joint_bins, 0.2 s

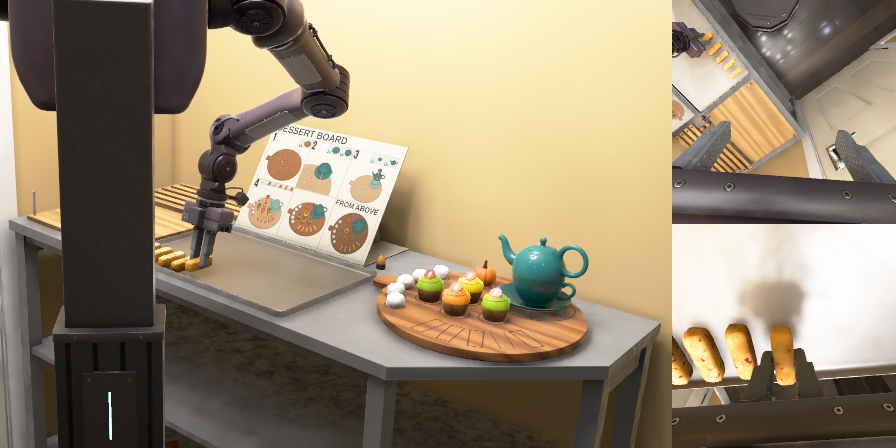R joints 47 35 -82 76 -64 -15 -10, 399 -143 37, -16 18 -97, -74 -67 0, 20. L joints 150 19 -137 83 -81 56 134, 513 190 591, 0 0 -100, 0 100 0, 110. Torso joints 909. Base. Camera -1384 -116 665, 94 -17 -29, -16 -99 5

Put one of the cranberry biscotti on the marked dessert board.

128 154 129 160 125 128 137 36 128 128 128 129 128 128 129 255 128 128 128 128
